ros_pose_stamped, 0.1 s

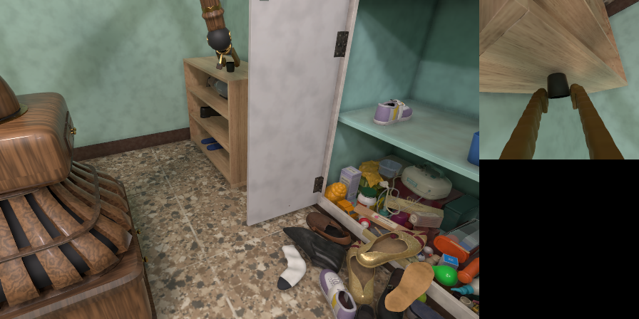R 912 554 679, 49 75 -43, -83 55 1, 46. Camera 292 -782 923, 39 78 -48, 89 -45 0
pose: {position: {x: 0.9118, y: 0.5539, z: 0.6790}, orientation: {x: -0.398, y: 0.747, z: 0.255, w: 0.466}}
gripper: {position: 0.0459}

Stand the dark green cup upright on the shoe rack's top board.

pose: {position: {x: 0.9118, y: 0.5539, z: 0.6755}, orientation: {x: -0.398, y: 0.747, z: 0.256, w: 0.467}}
gripper: {position: 0.0366}
